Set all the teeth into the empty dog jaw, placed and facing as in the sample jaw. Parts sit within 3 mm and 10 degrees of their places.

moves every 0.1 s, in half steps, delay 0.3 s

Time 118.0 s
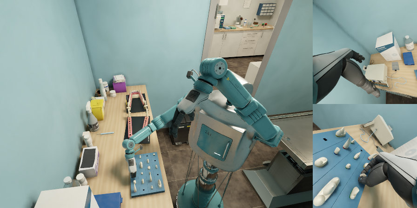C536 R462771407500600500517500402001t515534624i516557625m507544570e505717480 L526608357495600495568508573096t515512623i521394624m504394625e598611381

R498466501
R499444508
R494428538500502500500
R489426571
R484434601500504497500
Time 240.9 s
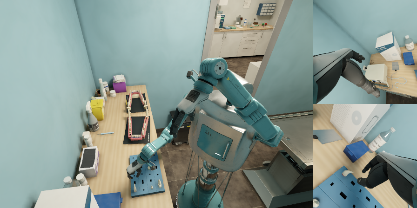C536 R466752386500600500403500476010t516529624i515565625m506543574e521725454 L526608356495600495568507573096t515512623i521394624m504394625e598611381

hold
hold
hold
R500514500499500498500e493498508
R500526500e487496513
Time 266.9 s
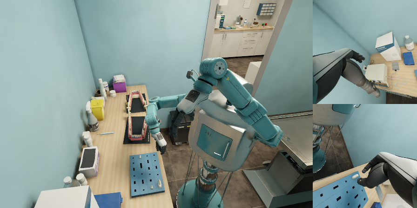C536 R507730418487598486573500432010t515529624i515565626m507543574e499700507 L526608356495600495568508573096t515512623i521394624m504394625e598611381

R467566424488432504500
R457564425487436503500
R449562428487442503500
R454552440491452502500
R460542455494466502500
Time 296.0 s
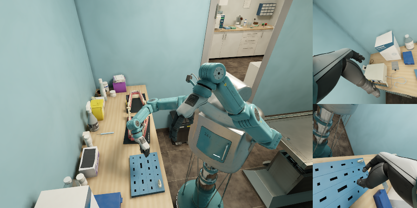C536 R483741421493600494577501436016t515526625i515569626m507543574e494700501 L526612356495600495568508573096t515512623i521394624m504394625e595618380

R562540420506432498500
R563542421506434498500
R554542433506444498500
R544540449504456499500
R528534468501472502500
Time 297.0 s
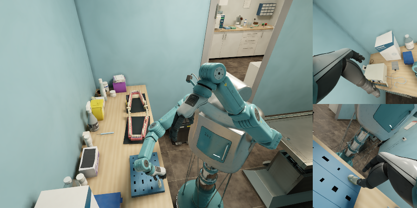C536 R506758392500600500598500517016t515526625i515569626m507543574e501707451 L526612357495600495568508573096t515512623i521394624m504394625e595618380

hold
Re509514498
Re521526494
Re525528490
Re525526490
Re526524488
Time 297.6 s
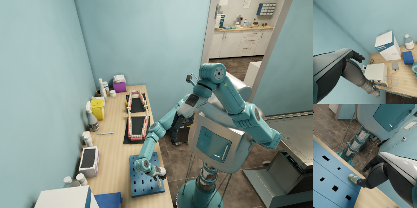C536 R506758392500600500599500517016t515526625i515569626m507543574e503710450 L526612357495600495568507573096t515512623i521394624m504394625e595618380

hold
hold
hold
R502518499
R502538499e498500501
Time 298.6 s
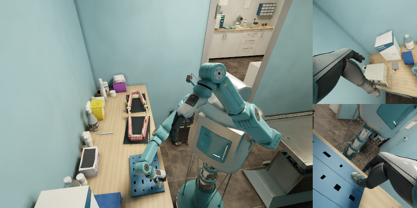C536 R506767392500600500598500518016t515526625i515569626m507543574e508714448 L526612356495600495568507573096t515512623i521394624m504394625e595618380

hold
R500502500
hold
Rt500507500i500493500
hold
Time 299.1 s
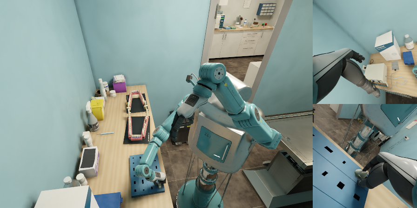C536 R506771392500600500598500518016t515526625i515569626m507543574e508714447 L526612356495600495568508573096t515512623i521394624m504394625e595618380

Ri500493499
Rt500506499i501492499
Rt501504499i501495499
Rt501508498i501492498m500500497
hold
Rt500509498i501491498m500500497
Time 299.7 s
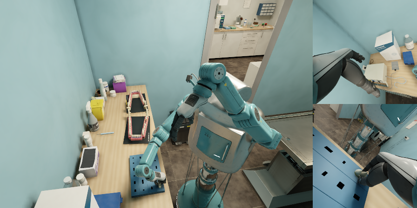C536 R506771392500600500598500518007t515531625i515562626m507543574e508714447 L526612356495600495568508573096t515512623i521394624m504394625e595618380

Rm500500497
hold
Rm500500497
R500500500
R500496500m500500497
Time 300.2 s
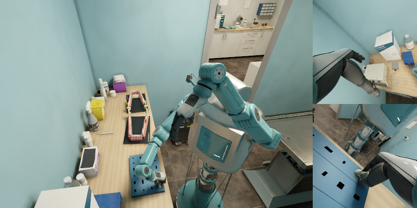C536 R506771392500600500598500518006t515531625i515562626m507543570e508714447 L526612356495600495568508573096t515512623i521394624m504394625e595618380

R500480500
R500456503500502500500t501508497m500500497e484490515
R496440521499514498500e471496545
R488432553500536500500
R482438582500552500500
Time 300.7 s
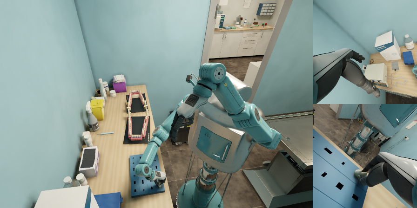C536 R506767392500600500599500517006t515531625i515562626m507544566e507714449 L526612356495600495568508573096t515512623i521394624m504394625e595618380

R481448596500562500500
R480462599499566498500
R480470599500568497500
R479474600500568497500
R479478600502568499500
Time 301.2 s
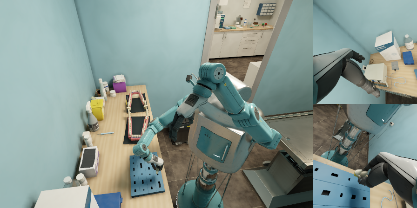C536 R501752412499600499596501471006t515531624i515562626m507544565e501717481 L526612357495600495568507573096t515512623i521394624m504394625e595618381

R481482596500564500500
R483484589500558500500e544458623
R484484583500556500500e565490594
R482488585502558499500e586516578
R481490593502562499500e598524568
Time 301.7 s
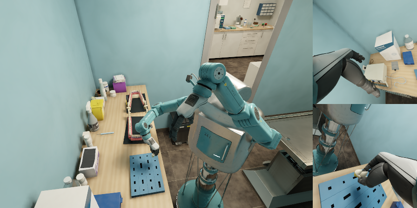C536 R496746438499600499562500422006t515531624i515562626m507544565e507707518 L526612357495600495568507573096t515512623i521394624m504394625e595618380

R479490600502566499500
R478490603503568500500
R478492603503568500500
R478494603502568499500
R478494603502568499500
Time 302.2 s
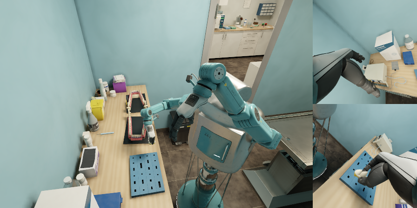C536 R491743462500600499509499400006t515531624i515562626m507544565e533713535 L526612357495600495568507573096t515512623i521394624m504394625e595618380

R480496601502568499500
R479498600501568502500
R479498600501568502500
R479500600502568499500
R480500601502568499500
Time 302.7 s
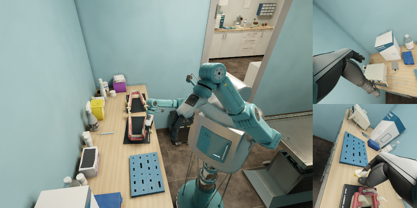C536 R485740489499600500450499414006t515531624i515562626m507544565e556716539 L526612357495600495568507573096t515512623i521394624m504394625e595618380

R480502601500566500500
R479502600500566500500
R477506598502568499500
R479510597503568500500
R481524593501564502500
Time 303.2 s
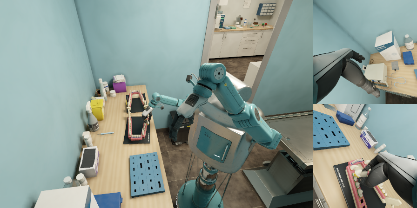C536 R480740516500600499409500459006t515531624i515562626m507544565e566718537 L526612356495600495568507573096t515512623i521394624m504394625e595618380

R482542582500556500500
R488562550502534499500
R495572516e512516483
R500558500t502508498m500501499e515512486
R502536499e508508491
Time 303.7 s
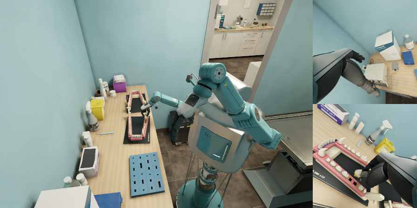C536 R475748538500600500400500509006t515531624i515562626m507544565e567722534 L526612357495600495568508573096t515512623i521394624m504394625e595618380

R500516497e504504495
hold
hold
R500502500
hold
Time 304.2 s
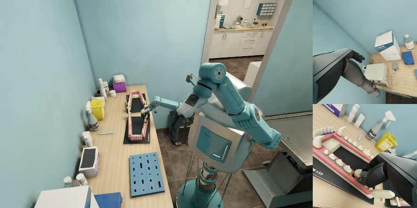C536 R475757538500600501400500509007t516531624i515562626m507545564e569724532 L526612357495600495568508573096t515512623i521394624m504394625e595618380

R501500502501498504500
R500500503501496507500
hold
R500504500
R500508500
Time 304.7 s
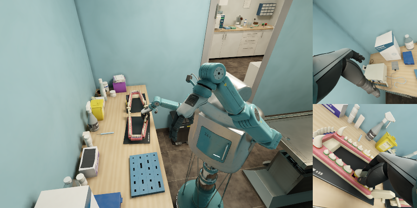C536 R475757538498600501400497508007t516531624i515562626m507545564e570724531 L526612356495600495568507573096t515512623i521394624m504394625e595618380

R500510500
R500512500t500508499i501491497
R502512499
R500512500
R500510500
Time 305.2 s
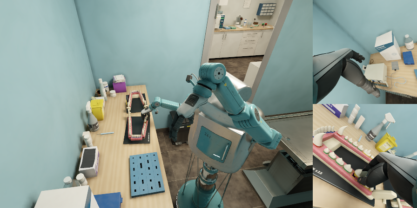C536 R475760538497600501400497508007t516531624i515561626m507545564e571724530 L526612356495600495568508573096t515512623i521394624m504394625e595618380

R500510500
R500512500
R500510500
hold
hold
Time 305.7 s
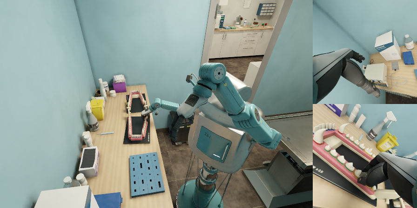C536 R475763538497600501400497508007t515530625i515560626m507545564e571725529 L526612356495600495568508573096t515512623i521394624m504394625e595618380

Rt500507498i501494498
R500500500t500503499i500498499
Rt500499500i500501500
R500498500t500498500i500501500
R500492500t500498500i500501500
R500482500t500497500i500502500
R497464500t500495500i499505500m500500501
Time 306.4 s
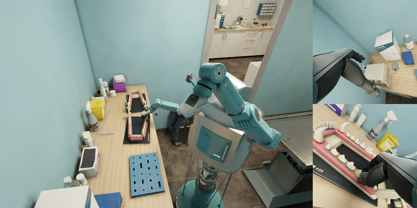C536 R475763538497600501400497508009t515529625i515562626m507545564e571725529 L526612356495600495568507573096t515512623i521394624m504394625e595618380

R493446498t500499500i500502500m500501503
R479430496t500497500i500505500m499500505
R465422494499500498500t500498499
R454418493498500497500t500498499
R454420493m500498504
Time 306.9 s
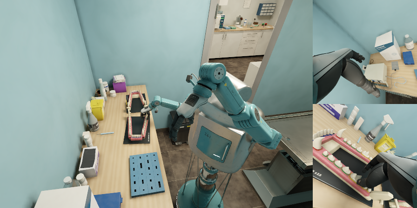C536 R474754538497600501400497508015t515526625i515566626m507545566e570723532 L526612356495600495568508573096t515512623i521394624m504394625e595618380

R460430493500500497500m500499504
R467444493500500497500m500499504
R475466497t500501500
R483482498
Rm500501501
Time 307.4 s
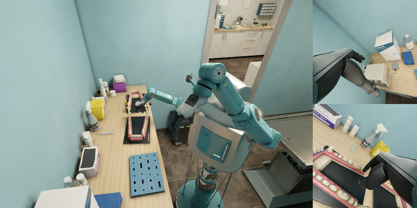C536 R463734536499600500400499508018t515524624i515569626m506543572e554716539 L526612356495600495568508573096t515512623i521394624m504394625e595618380

hold
hold
R500500500
hold
hold
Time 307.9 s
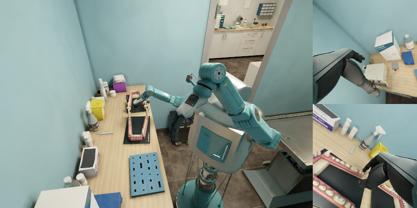C536 R460730535500600500400500508017t515525624i515570626m506544574e549713540 L526612356495600495568507573096t515512623i521394624m504394625e595618380

hold
hold
hold
hold
hold
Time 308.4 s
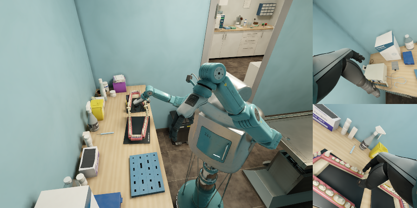C536 R460730535500600500400500508017t515525624i515570626m506544574e549713540 L526612356495600495568508573096t515512623i521394624m504394625e595618380

done
